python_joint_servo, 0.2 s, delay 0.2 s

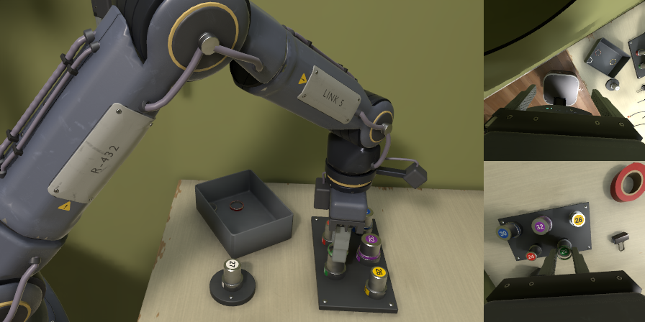R joints 14 33 -10 86 -17 55 47, 486 -400 69, 0 0 -100, -87 -50 0, 30. L joints -38 33 -1 72 -15 87 40, 446 -11 286, 0 0 -100, 0 -100 0, 110. Torso joints 469. Camera -46 -632 586, 66 52 -54, 62 -78 0
right.servo_j([0.245, 0.568, -0.170, 1.508, -0.290, 0.959, 0.818])
right.gripper.move(0.030)
left.servo_j([-0.667, 0.578, -0.012, 1.262, -0.268, 1.522, 0.700])
left.gripper.move(0.110)
torso.move(0.469)

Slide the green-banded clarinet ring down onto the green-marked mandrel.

right.servo_j([0.251, 0.584, -0.172, 1.517, -0.291, 0.932, 0.818])
right.gripper.move(0.000)
